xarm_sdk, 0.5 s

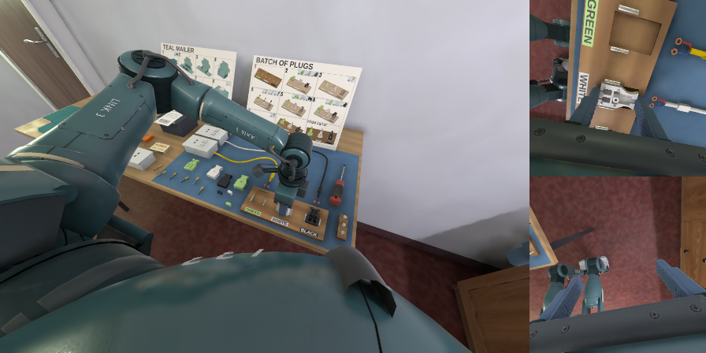R 329 -350 201, 0 0 -100, 0 -100 0, 110. L 390 83 29, 0 2 -100, 100 1 0, 53. Base. Head 23 49. Camera 101 30 480, 61 26 -75, 39 -92 0
right.set_servo_cartesian([328.6, -350.4, 200.9, -180.0, 0.0, 0.1])
right.set_gripper_position(850)
left.set_servo_cartesian([390.1, 83.0, 29.3, 179.9, -1.0, 90.3])
left.set_gripper_position(413)
base.move(0.0, 0.0, 0.0)
head.move(22.9, 48.6)

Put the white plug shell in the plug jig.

right.set_servo_cartesian([328.7, -350.2, 200.9, -180.0, 0.0, 0.1])
left.set_servo_cartesian([390.3, 82.7, 16.7, 180.0, -0.8, 90.3])
left.set_gripper_position(338)
head.move(22.8, 48.6)
